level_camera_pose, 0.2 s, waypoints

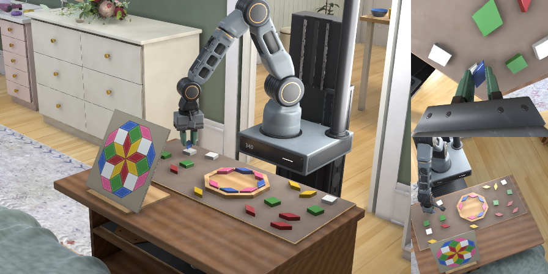R -51 793 1997, -1 100 1, -95 0 -30, 24. Camera 861, 0 36 93, 100 -1 0
R487698749499600501405500470024

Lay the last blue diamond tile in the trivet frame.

R493698736499600500403499477018
